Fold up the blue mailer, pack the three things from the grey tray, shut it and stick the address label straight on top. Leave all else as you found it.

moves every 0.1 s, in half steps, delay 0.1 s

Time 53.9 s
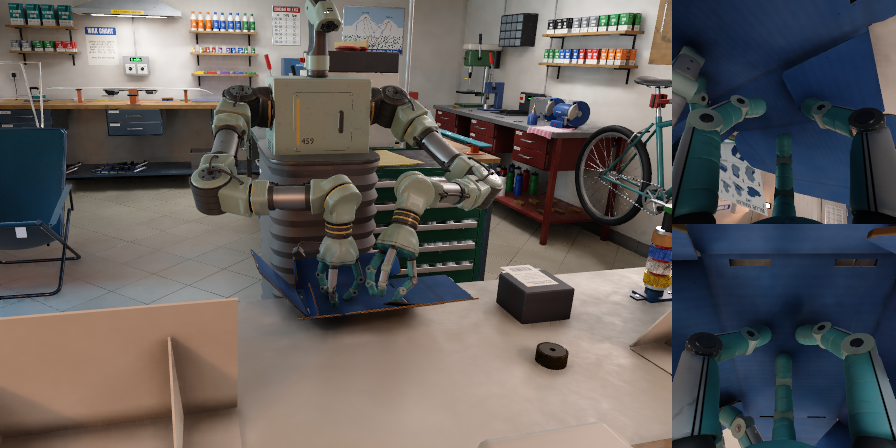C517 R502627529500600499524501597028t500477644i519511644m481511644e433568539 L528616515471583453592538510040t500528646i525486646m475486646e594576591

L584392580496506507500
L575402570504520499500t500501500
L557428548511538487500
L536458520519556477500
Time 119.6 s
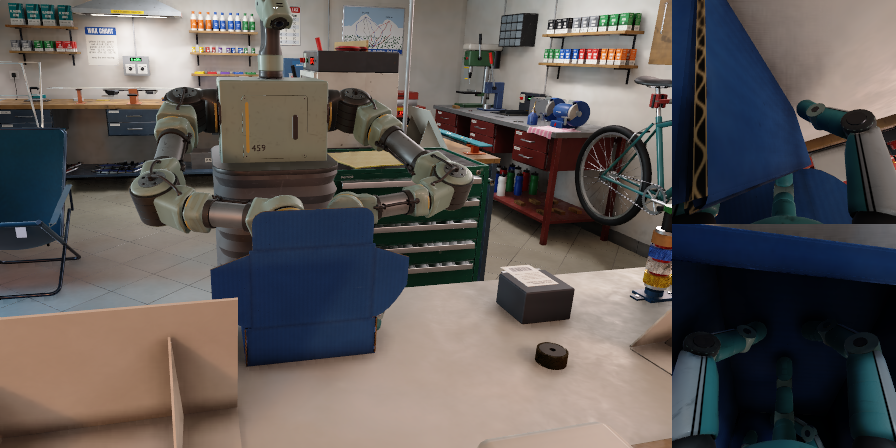C517 R477627482500600501519499598040t500472647i525514647m476514647e412565509 L515621489516581444593506535030t500523647i520488646m480488647e566567556

R499422502i500501500m500499500 L516366531507508511500
R499370502 L545368540515516521500m500501499
R499332502i499500500 L581392554527528535500
R499344504 L611420567536538547500m499499500
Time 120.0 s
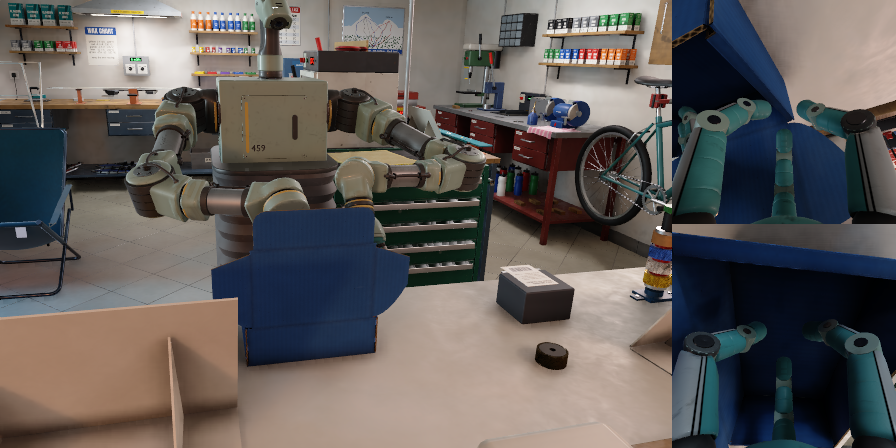C517 R477616482500600500519500598041t500472647i525515647m476514647e411560507 L518603493509584447594510532029t500523647i520488646m481489646e573556557

R499390504 L629438573541544558500
R499442504i500499500m500501500 L617448564534540555500
L578462541520526540500
L538476520510514522500
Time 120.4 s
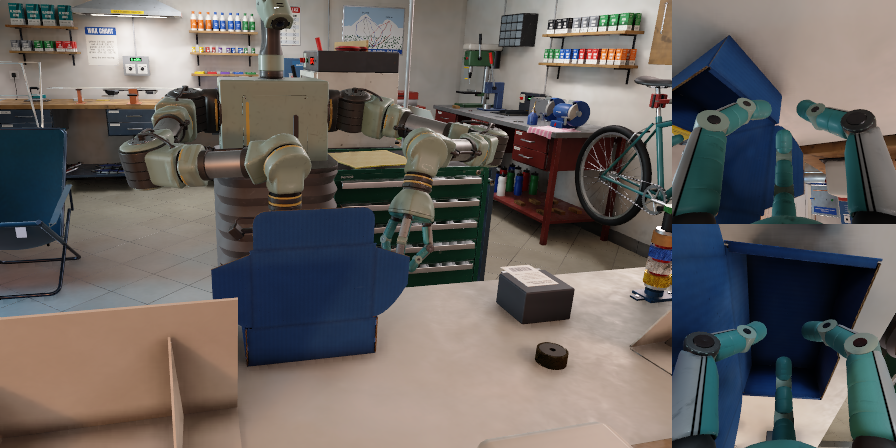C517 R478599482500600500519500598040t500472647i524514647m476514647e410546504 L536594504476591466594530516030t500523647i520488646m480488647e591546578

hold
hold
hold
hold
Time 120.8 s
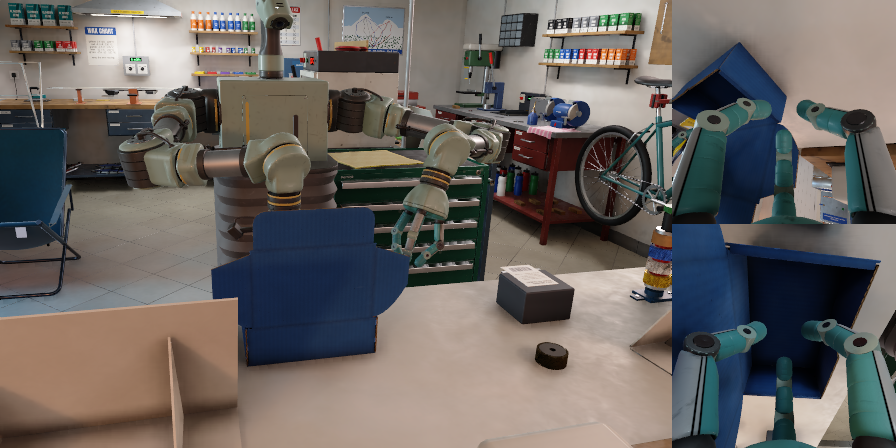C517 R477599482500600501520499598040t500472647i525514647m476514647e410545504 L538593505469590470592536513030t500523647i520488646m480488647e594545583

hold
hold
R497496503
L497498503
hold
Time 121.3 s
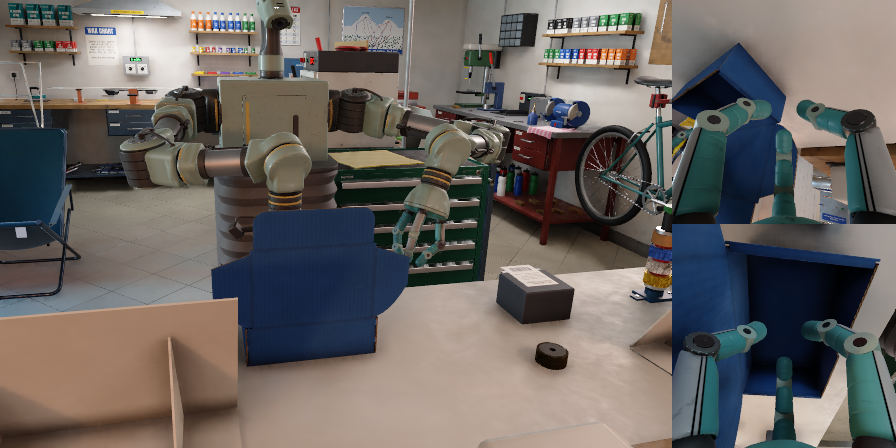C517 R478599482500600500519500598040t500472647i525514647m476514647e410545504 L539593506469590469592536513030t500523647i520488646m480488647e594545584

hold
hold
hold
R454490513t500493500i506504500m493504500
R412486520t500484500i514508500m486508500
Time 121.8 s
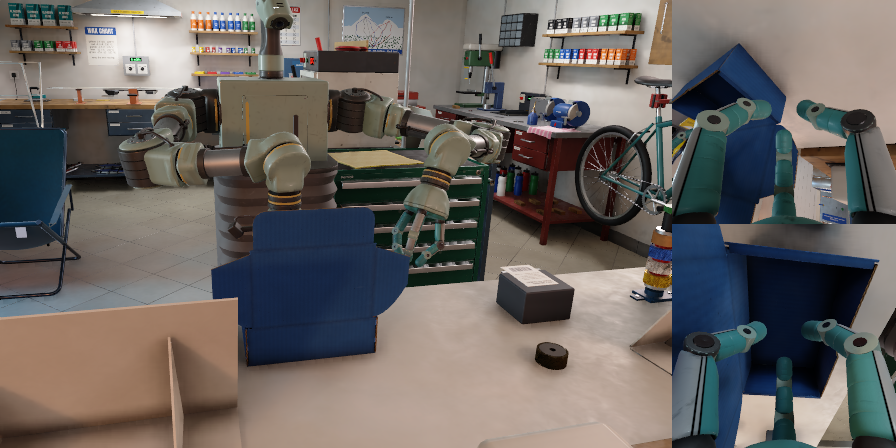C517 R477599482500600500519500598040t500472647i525514647m476514647e410545503 L539593506469590470592536513030t500523647i520488646m480488647e594545584

R372482515t500477500i520512500m480511500
R355486505t500474500i523513500m477513500
R351490487500502500500t500477500i524514500m476514500
R352494475500506500500t500477500i523514499m477513499
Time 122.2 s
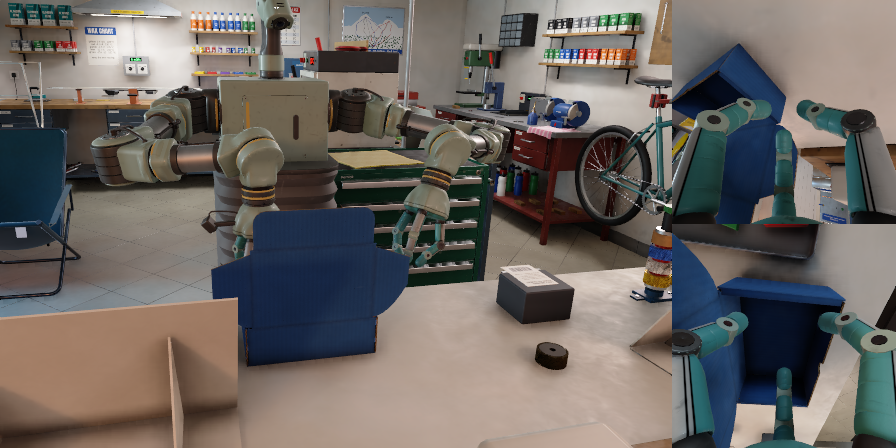C517 R463597484500600500520500598085t500448647i543525647m457525647e395544504 L539593506469590470592536513030t500523647i520488646m480488647e594545584

R357502461502514500500t500485500e396510528
R360508450502524500500t500490500i508505499e407518531
R365518438500538500500t500494500m497502500e423518529
R372526431500550502500e437516528
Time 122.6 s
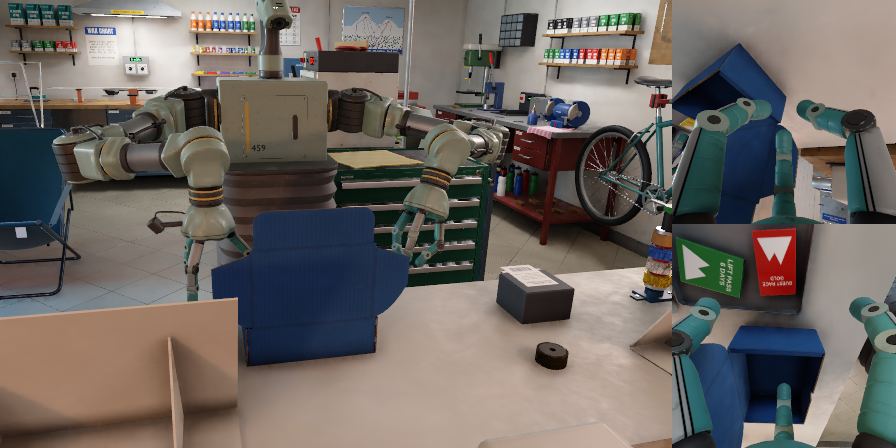C517 R441597479501600500525500597134t500425647i565538647m435538646e376545508 L539593506469590469592536513030t500523647i520488646m480488647e594545584

R378530423500560500500t500499499
R383536420500566500500t500501499
R387538417498568500500
R387538417499570502500
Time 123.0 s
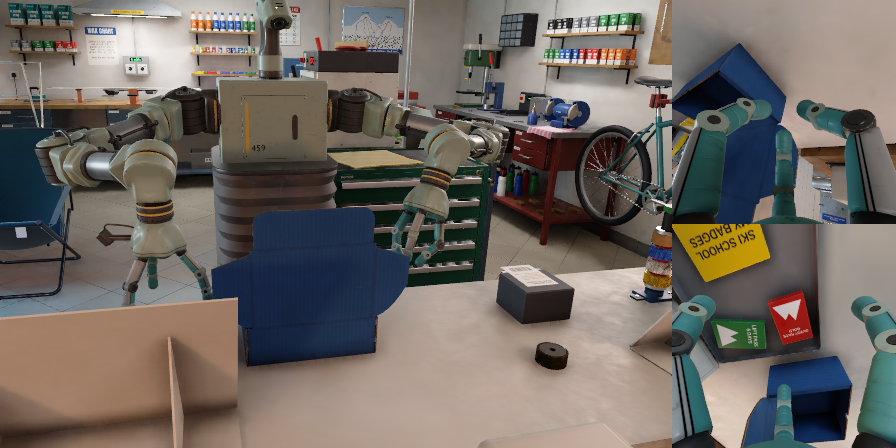C517 R422602467501600501551499586138t500423646i566539647m434539647e367547512 L538593506469590470592536513030t500523647i520488646m480488647e594545584

R387540417499570502500
R389538416498572500500
R389538416498572500500
R396536421498568500500
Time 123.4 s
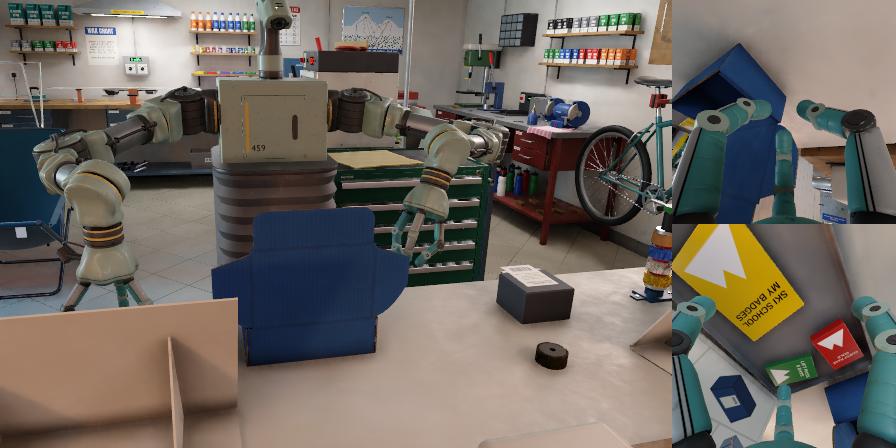C517 R405608454500600501579499562138t500423646i566539647m434539647e366549513 L538593506469590470592536513030t500523647i520488646m480488647e594545584

R422528443498550500500
hold
R481504490
hold
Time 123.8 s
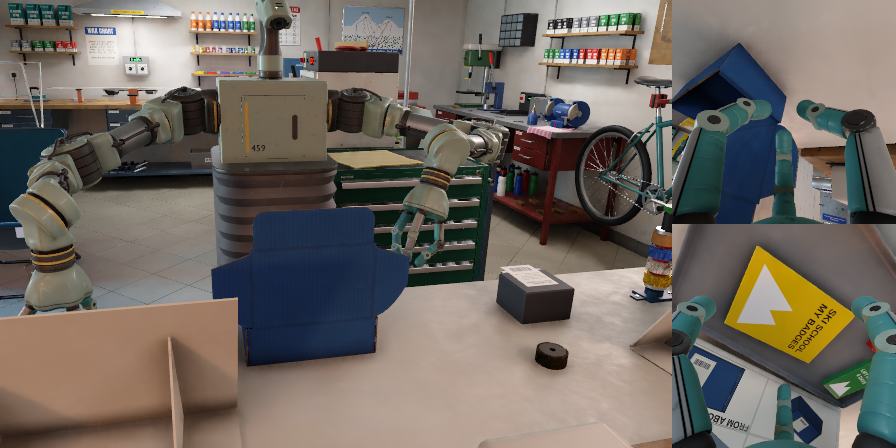C517 R392613443501600500594499535138t500423646i566539647m434539647e371550511 L538593506469590470592536513030t500523647i520488646m480488647e594545584

hold
hold
R498534507t500499501i501500500m499500500
R497566511500500502500
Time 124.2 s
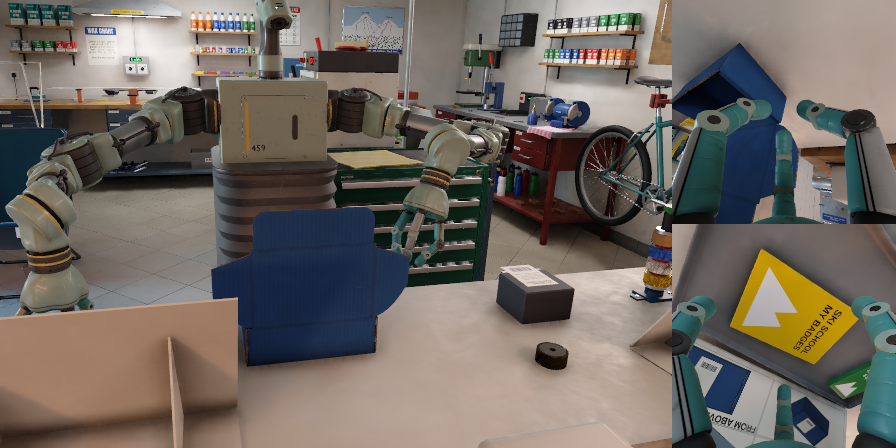C517 R391613443501600500594500534138t500423646i566539647m434539647e371550511 L538593506469590469592536513030t500523647i520488646m480488647e594545584

R497584513t500499500
R499574511
R499548506
hold
